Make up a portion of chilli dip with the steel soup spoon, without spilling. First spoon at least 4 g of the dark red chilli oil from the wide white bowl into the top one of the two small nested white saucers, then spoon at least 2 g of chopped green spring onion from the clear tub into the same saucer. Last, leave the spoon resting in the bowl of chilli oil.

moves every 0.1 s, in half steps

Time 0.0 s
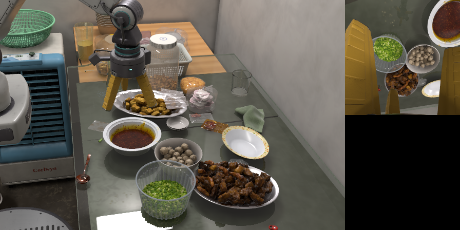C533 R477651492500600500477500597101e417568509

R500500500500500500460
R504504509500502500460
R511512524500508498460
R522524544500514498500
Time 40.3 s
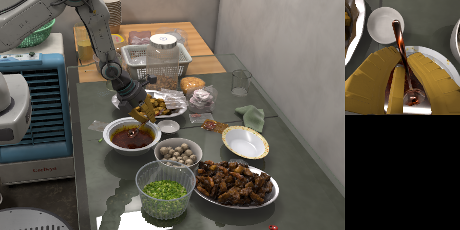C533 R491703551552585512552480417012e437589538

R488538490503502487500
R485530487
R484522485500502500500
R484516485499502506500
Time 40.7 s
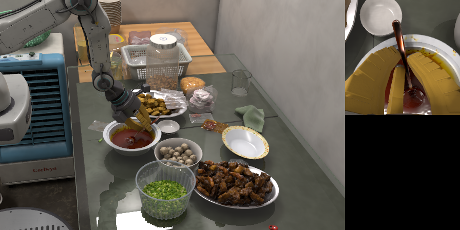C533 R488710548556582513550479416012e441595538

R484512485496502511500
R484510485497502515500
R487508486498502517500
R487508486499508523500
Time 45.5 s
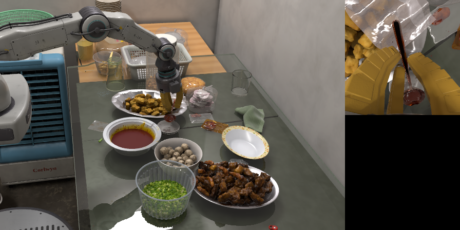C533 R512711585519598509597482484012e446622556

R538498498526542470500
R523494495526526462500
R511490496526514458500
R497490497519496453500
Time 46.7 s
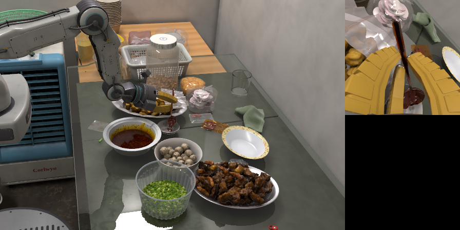C533 R510706583584540537553427458012e445616555

hold
hold
hold
hold
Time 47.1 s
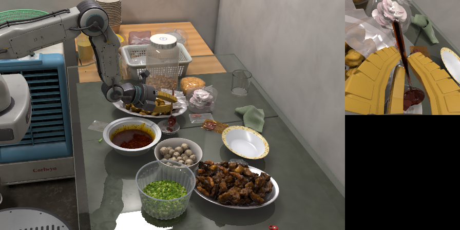C533 R510705583585538537552426457012e445617555

hold
hold
hold
hold
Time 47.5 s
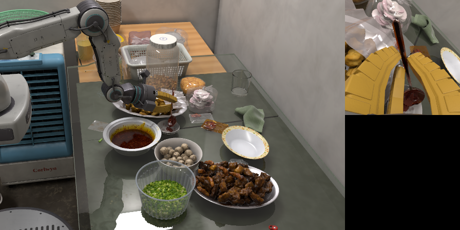C533 R510705583585538537552426457012e445617555

hold
hold
hold
hold
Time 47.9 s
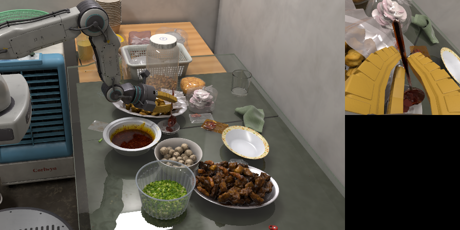C533 R510705583585538537552426457012e445617555

hold
hold
hold
hold
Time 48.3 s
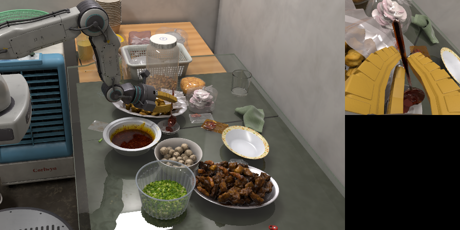C533 R510705583585538537552426457012e445617555

hold
hold
hold
R507504503493500514500
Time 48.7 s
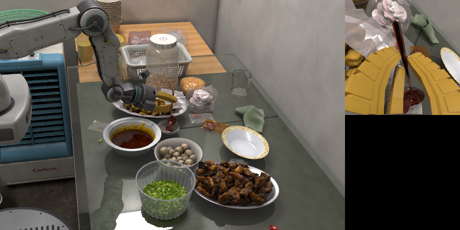C533 R510705583585538537552426457012e445617555

R513508505484498528500
R514506507477496538500
R510510506475496544500
R507506505475496546500
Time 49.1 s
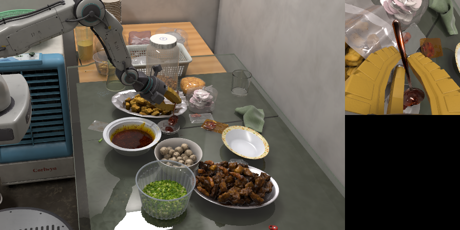C533 R513708585567568530574439471012e443609554

R502502502476496548500
R498500500476496548500
R493500497477496546500
R489500496480496541500
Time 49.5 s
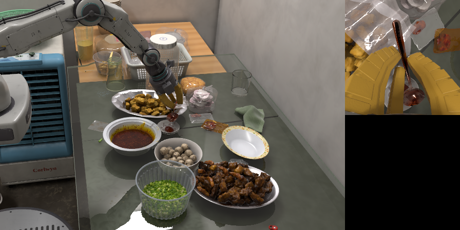C533 R513708586539590517591464482012e443609554

R487498495482496539500
R485498495481494537500
R474500493480480531500
R455504489480452523500
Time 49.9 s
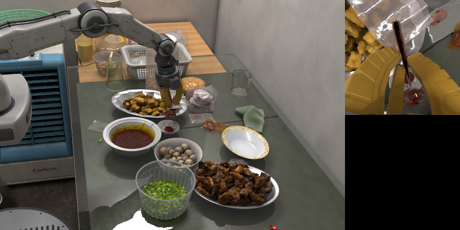C533 R508708585514599506599486497012e445618556

R439502482483436516500
R432496472488440511500
R430492458493464506500
R431486445498496502500
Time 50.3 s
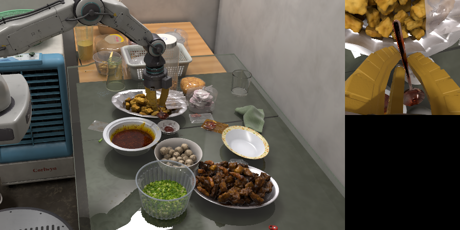C533 R494707578506600503594493532012e442609555

R435482436502524500500
R442486431503546497500
R454490430509562492500
R475490434515574484500
